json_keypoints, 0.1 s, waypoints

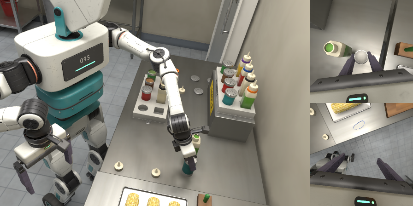R 360 -345 1057, 0 0 -100, 0 -100 0, 128. L 645 96 914, 24 27 -93, 75 -66 0, 49. Base. Camera 828 -559 1780, -39 64 -66, 80 59 11
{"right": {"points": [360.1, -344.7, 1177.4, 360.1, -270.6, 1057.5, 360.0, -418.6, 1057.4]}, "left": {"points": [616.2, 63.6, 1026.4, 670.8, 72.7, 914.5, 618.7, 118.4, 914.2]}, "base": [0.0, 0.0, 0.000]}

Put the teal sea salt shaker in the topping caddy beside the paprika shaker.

{"right": {"points": [360.2, -344.3, 1177.3, 360.2, -270.2, 1057.3, 360.1, -418.2, 1057.3]}, "left": {"points": [615.6, 62.6, 1025.4, 655.1, 85.6, 913.5, 633.1, 105.1, 913.6]}, "base": [0.0, 0.1, 0.000]}
